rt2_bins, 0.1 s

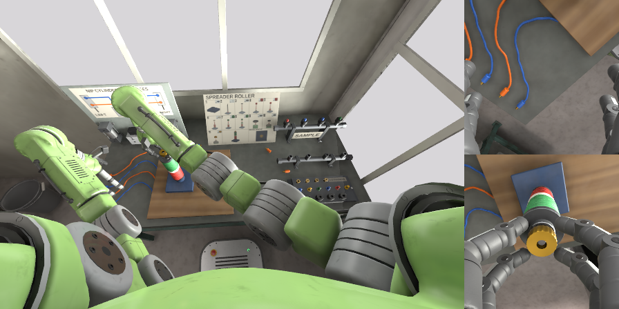R 481 248 295, 0 0 -100, -23 -97 0, 26, tips 19 -21 147, 18 21 146, -18 21 146, -18 -21 146. L 407 472 242, 4 -5 -100, -75 -66 0, 126, tips 18 74 147, 18 -74 147, -18 -74 147, -18 74 147. Base. Camera 103 -1 855, 53 -4 -85, -7 -100 0

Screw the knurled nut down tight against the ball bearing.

0 128 128 128 128 128 123 230 128 128 128 128 123 128 128 124 128 128 132 128 128 128 128 128 128 128 0 128 128 128 128 128 128 128 128 128 128 128 128 128 128 128
